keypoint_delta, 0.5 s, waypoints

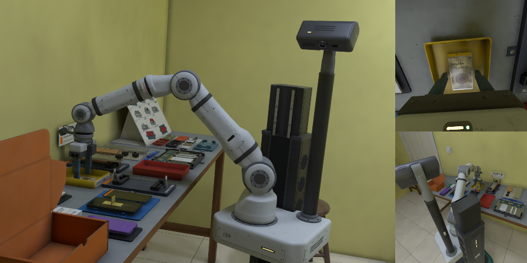R -384 474 1479, -1 100 0, 26 0 97, 66. Base. Camera 502, 1 19 98, 100 -7 0

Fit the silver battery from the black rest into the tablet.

R481448439500499500499499500 B500500500
